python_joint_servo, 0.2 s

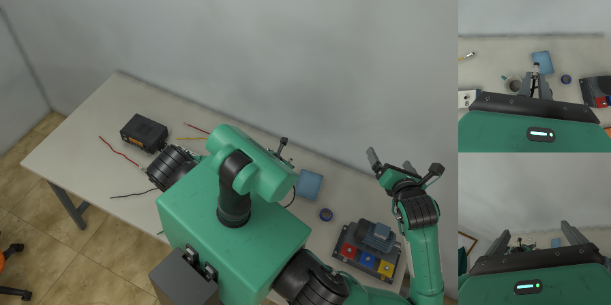R joints 45 38 -4 140 -113 85 41, 495 -182 1518, 71 63 -31, 54 -77 -34, 110. L joints 20 30 -45 118 4 -82 -127, 560 153 1085, 66 0 -75, 1 -100 0, 16. Torso joints 915. Base. Camera -272 -268 2388, 44 39 -81, 68 -73 2
right.servo_j([0.777, 0.666, -0.075, 2.447, -1.967, 1.475, 0.722])
right.gripper.move(0.110)
left.servo_j([0.347, 0.528, -0.794, 2.063, 0.065, -1.431, -2.224])
left.gripper.move(0.016)
torso.move(0.915)
base.move(0.000, 0.000, 0.000)

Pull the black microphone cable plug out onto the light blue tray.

right.servo_j([0.776, 0.667, -0.073, 2.447, -1.965, 1.475, 0.721])
left.servo_j([0.443, 0.475, -0.816, 1.894, 0.161, -1.347, -2.307])
left.gripper.move(0.000)
